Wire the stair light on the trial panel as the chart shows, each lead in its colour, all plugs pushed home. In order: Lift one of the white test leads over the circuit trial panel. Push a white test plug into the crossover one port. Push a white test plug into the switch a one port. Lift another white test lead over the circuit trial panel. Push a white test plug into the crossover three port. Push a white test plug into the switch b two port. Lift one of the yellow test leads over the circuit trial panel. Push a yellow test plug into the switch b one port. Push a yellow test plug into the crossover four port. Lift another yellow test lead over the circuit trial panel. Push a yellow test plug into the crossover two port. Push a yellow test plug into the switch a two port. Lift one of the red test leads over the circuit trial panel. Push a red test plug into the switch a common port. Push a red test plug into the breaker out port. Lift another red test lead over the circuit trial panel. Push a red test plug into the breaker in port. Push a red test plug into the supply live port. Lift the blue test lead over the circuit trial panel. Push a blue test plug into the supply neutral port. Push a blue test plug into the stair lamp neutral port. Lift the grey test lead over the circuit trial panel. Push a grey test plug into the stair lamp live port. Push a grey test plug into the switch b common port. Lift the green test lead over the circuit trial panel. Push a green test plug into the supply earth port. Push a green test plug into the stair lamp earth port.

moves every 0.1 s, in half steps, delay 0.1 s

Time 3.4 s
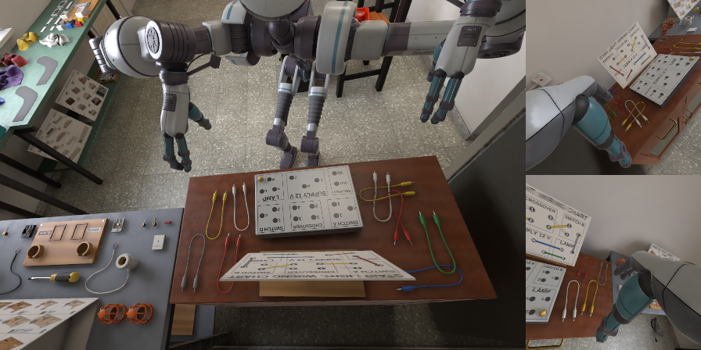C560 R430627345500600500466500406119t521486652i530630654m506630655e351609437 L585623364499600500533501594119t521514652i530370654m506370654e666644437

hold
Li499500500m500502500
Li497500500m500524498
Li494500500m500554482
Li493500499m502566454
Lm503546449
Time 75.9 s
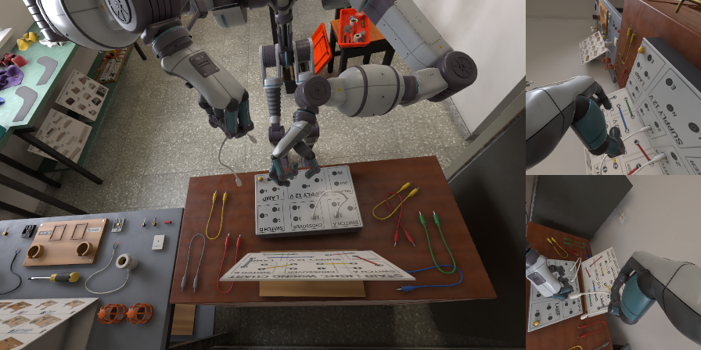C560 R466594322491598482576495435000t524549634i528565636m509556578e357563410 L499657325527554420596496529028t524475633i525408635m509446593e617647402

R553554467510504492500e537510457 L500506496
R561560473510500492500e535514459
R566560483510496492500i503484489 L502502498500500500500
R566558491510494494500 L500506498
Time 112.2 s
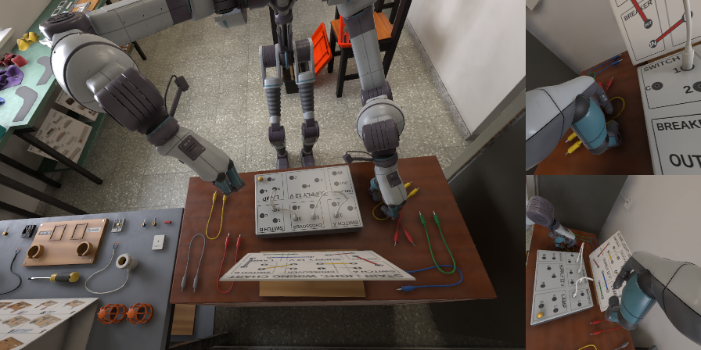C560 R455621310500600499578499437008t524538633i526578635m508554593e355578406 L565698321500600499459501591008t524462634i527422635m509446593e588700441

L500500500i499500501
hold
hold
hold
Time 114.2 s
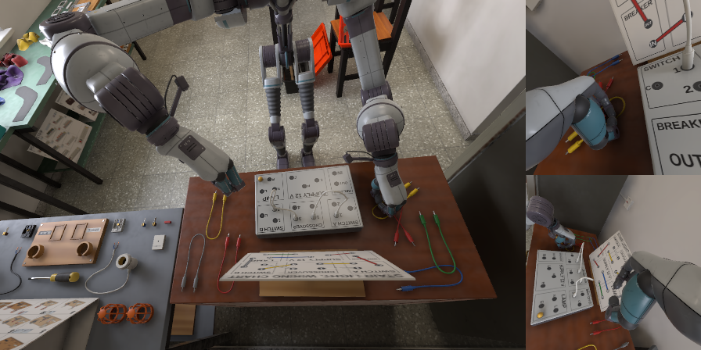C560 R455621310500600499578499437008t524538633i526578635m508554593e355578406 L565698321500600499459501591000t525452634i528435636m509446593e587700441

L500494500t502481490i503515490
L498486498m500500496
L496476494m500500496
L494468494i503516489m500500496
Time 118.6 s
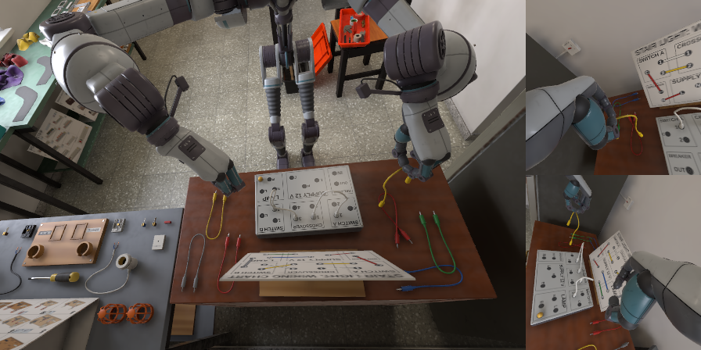C560 R455622310500600499578499438008t524538633i526578635m508554593e355578406 L562633319500600499459501591000t524451634i528435636m509444579e620649405

R502526516478482504500t500490501i499510500 L470496507e512460488
R502530520474478503500t500491500i499510500 L460492511500498498500e514446484
R502534522472476503500 L450490515502496498500e515430476
R502534520470476503500t500497500 L440492517502496498500e511418470
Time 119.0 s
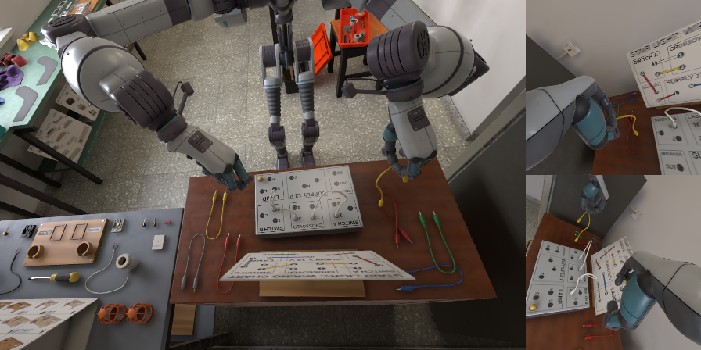C560 R456627313499598482586492450025t524527633i525590635m508554593e352582410 L555632320501600499457502591000t524451634i528435636m509444579e622641402

R502532520470476503500 L428490516502494498500e501402462
R502532520472476503500t500499500 L420486516502494498500e489390456
R502534520472476503500 L410482514504492496500e471382447
R502534518472476503500 L406482510506492496500e453384445
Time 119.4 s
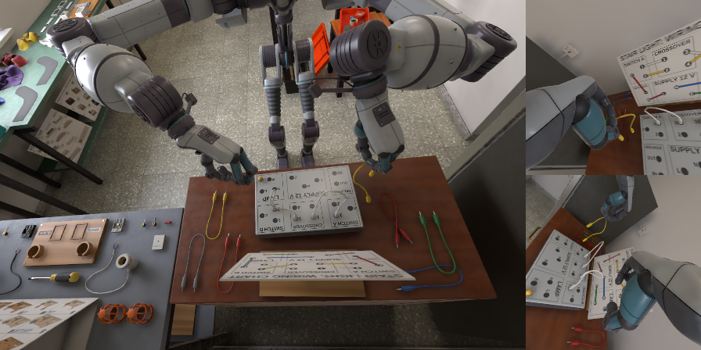C560 R456633316501593462594486468027t524525633i525592635m508554593e346587417 L540630324504600500453502589000t524451634i528435636m509444579e622622395

R500534518470476503500 L408478498508492498500e441396447
R500534518470476503500 L416478488508492502500t503482489e437414455
R500536520472476505500 L422478480508492504500e435424461
R504530518472476505500 L423474476508492504500e431422464
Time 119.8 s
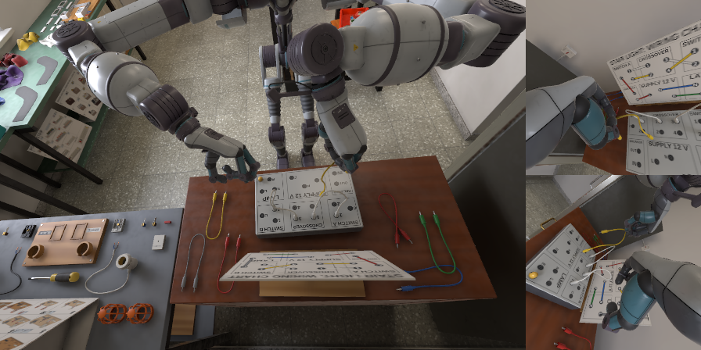C560 R456640319506582444598484487028t524525633i525592635m508554593e342592423 L522626323505600506448498585000t524451634i528435636m509444579e611601384

R502534518472476503500 L423476472510494506500e433420470
R500536518470476503500 L423476470510496510500e438422479
R500536518470476503500 L425476470508498512500e442426485
R502536518472476503500 L429480470508498512500e442428489
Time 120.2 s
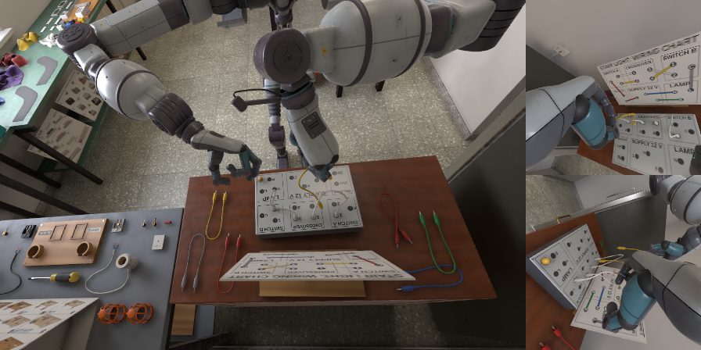C560 R457646322514569429599487507028t524525633i525592635m508554593e339597428 L505621318500599513445489583000t524451634i528435636m509444579e597584377

R502540518472476503500 L435486473508500512500e448438493
R502540512472476503500 L441488477506502512500e454442497
R504540502480484504500 L442492487504502512500e460466495
R504538492490490502500e500518498 L444494495504502512500e466492493
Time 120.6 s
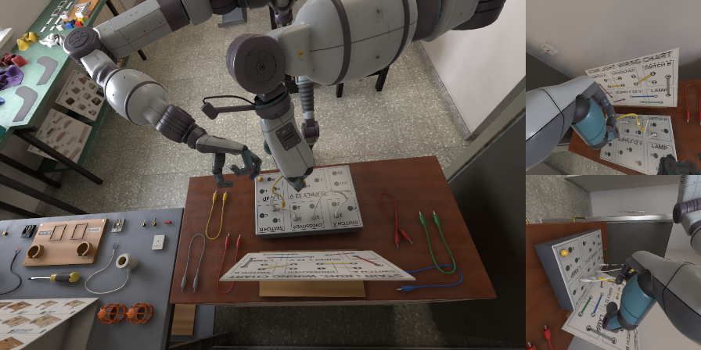C560 R458654325525555420596493526028t524525633i525592635m508554593e337603433 L491618313493598519446480582000t524451634i528435636m509444579e585570375

R504522490e504512492 L452498499502502510500e470504493
R504508494498498500500e502510498 L462498499502502508500
L474508503
L480500502500502504500
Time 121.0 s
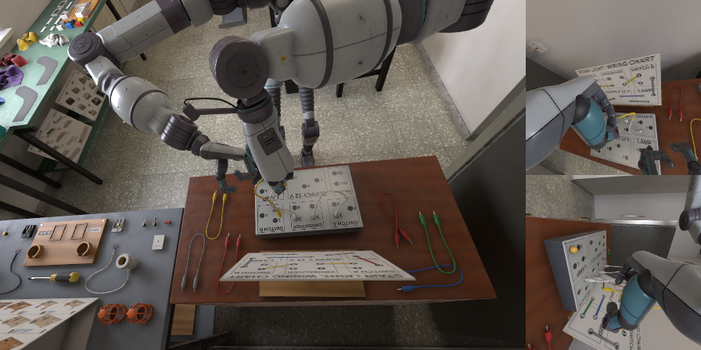C560 R459658324527553420596494529028t524525633i525592635m508554593e338607432 L482618313487597521448475582000t524451634i528435636m509444579e578570374

L490502502
hold
hold
hold
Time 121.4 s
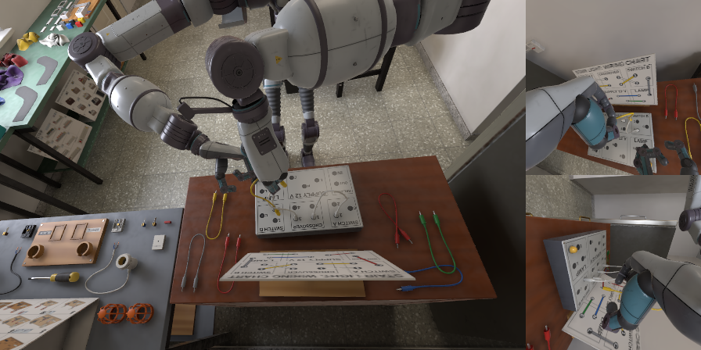C560 R458658324527553419596494529028t524525633i525592635m508554593e338607432 L480618313486597521449475582000t524451634i528435636m509444579e577570373

hold
hold
hold
R514506490500498500500t500502500i500498500
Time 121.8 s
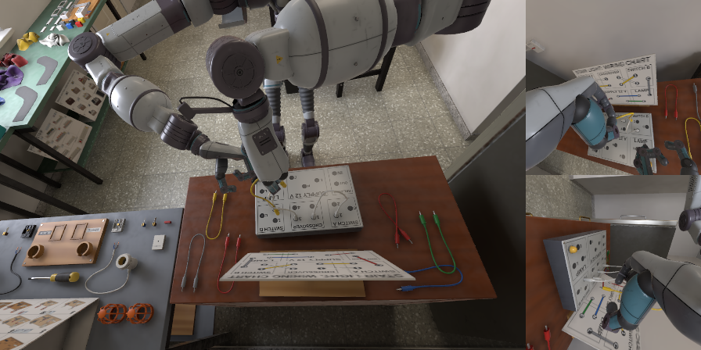C560 R458658324527553419596494529028t524525633i525592635m508554593e338607432 L480618313486597521449475582000t524451634i528435636m509444579e577570373

R530512479500494498500t500505500i500495500
R547520467498488498500i500495500
R555524461498486496500t500504500i500495500
R561526459498486496500i501495500
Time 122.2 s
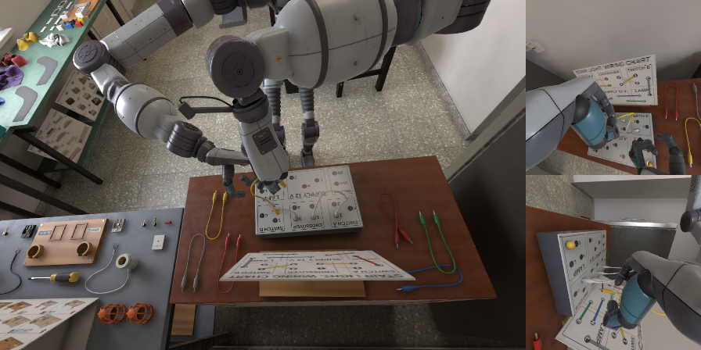C560 R466661319532552421594494534021t524529633i525587635m508554593e341611427 L480618313486597521449475582000t524451634i528435636m509444579e577570373

R561524457498488496500t500502500i501495500e545546443
R557520455498488496500t500502500i501495500e549542443
R553516453498490498500t500503500i500495500
R539510457t500503500i500495500
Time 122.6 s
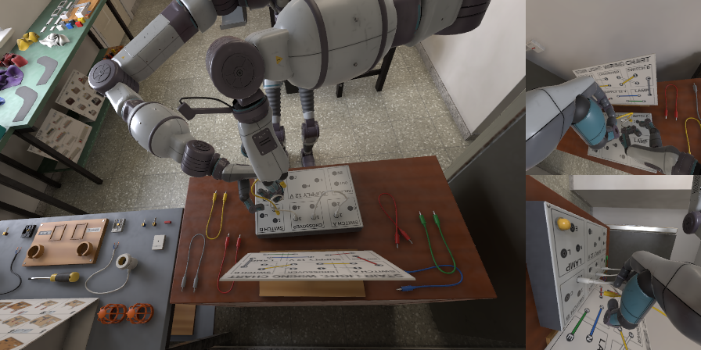C560 R478665310541550424590491543015t524532633i526581635m508554593e350621415 L480618313486597521449475582000t524451634i528435636m509444579e577570373

R523504466500498500500t500503500i500495500
R508500480t500503500i501495500
Rt500504500i501495500
Rt500504500i501495500
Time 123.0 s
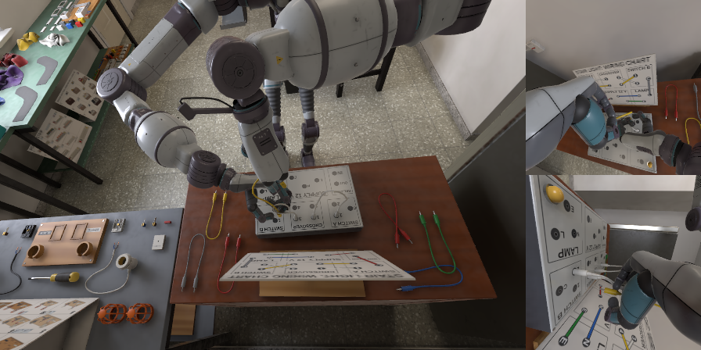C560 R483666304543550425589491545008t524536633i527574635m508554593e357625408 L480618313486597521449475582000t524451634i528435636m509444579e577570373

Rt500504500i500495501
Rt500504499i500495500
Rt500504500i501495500
Rt500505500i501495499
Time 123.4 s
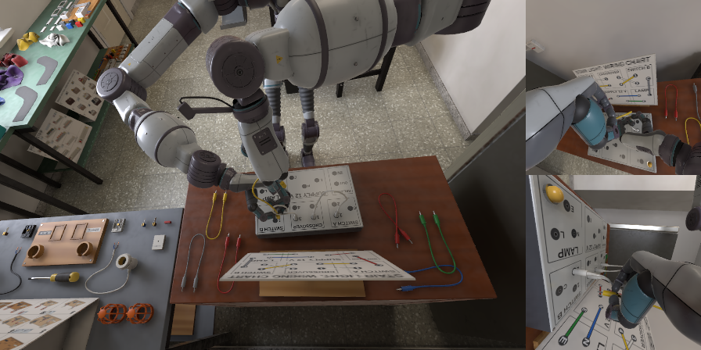C560 R483666304542550425589491544000t524541633i527569636m508554593e357625408 L480618313486597521449475582000t524451634i528435636m509444579e577570373

Rt500503499i500497498
Rt500504498i500495498m500500498
Rt500505497i501494497m500500497
Rt500506498m500500496
